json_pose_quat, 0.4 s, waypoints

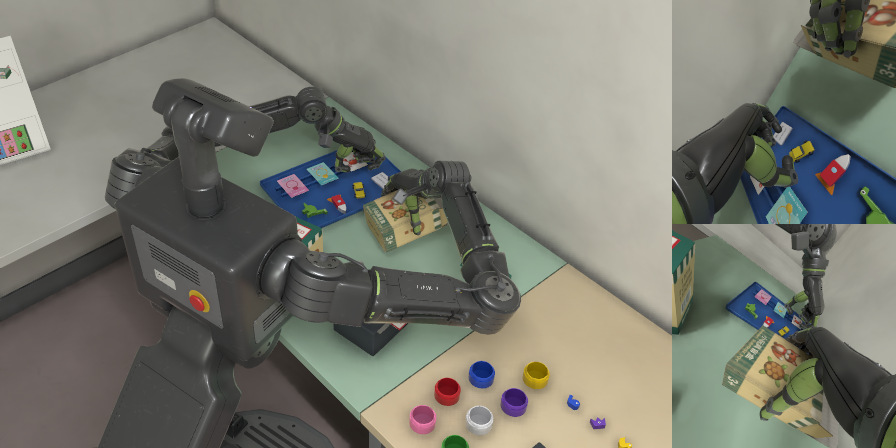R 486 -99 117, 2 13 -99, 38 92 12, 96, tips 16 -16 122, 21 107 123, 4 101 125, -12 100 121, -29 100 105. L 582 88 72, 0 0 -100, -70 71 0, 25, tips 16 -19 106, 17 -74 108, 6 -43 74, -10 -40 66, -22 -39 60. Base. Camera -682 -845 1396, 57 45 -69, 61 -79 -2
{"right": {"position": [0.486, -0.099, 0.117], "rotation": [0.005, -0.192, -0.979, -0.064], "gripper": 0.096, "thumb": [0.016, -0.016, 0.122], "index": [0.021, 0.107, 0.123], "middle": [0.004, 0.101, 0.125], "ring": [-0.012, 0.100, 0.121], "little": [-0.029, 0.100, 0.105]}, "left": {"position": [0.582, 0.088, 0.072], "rotation": [0.001, -0.380, 0.925, -0.002], "gripper": 0.025, "thumb": [0.016, -0.019, 0.106], "index": [0.017, -0.074, 0.108], "middle": [0.006, -0.043, 0.074], "ring": [-0.010, -0.040, 0.066], "little": [-0.022, -0.039, 0.060]}, "base": [0.000, 0.000, 0.000]}

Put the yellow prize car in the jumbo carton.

{"right": {"position": [0.470, -0.099, 0.142], "rotation": [-0.161, -0.093, -0.982, -0.027], "gripper": 0.086, "thumb": [0.014, 0.001, 0.126], "index": [0.021, 0.100, 0.125], "middle": [0.004, 0.095, 0.125], "ring": [-0.012, 0.098, 0.121], "little": [-0.029, 0.099, 0.105]}, "left": {"index": [0.016, -0.074, 0.107], "little": [-0.021, -0.039, 0.060]}}
